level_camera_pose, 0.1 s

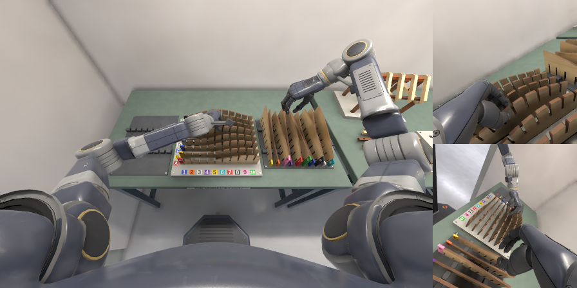R 311 428 439, 0 100 0, -100 0 0, 16, tips 15 32 124, 24 62 125, 6 63 125, -9 40 66, -22 39 59. L 15 541 444, 26 96 14, -10 17 -98, 1, tips 15 -38 124, 22 -55 126, 4 -53 125, -13 -51 122, -28 -50 109. Base. Head 0 57. Camera 664, 0 84 54, 100 0 0
R578607360500600500400500500016t500500500i500500500m500500500r500500500l500500500 L504635361526596514490517402001t500500500i500500500m500500500r500500500l500500500 B500500500 E500500

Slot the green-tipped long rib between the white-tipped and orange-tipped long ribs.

Rt500499499r500500501l500500501 L504637361527593525490528405000t501482493i499511495m500503498r501505498
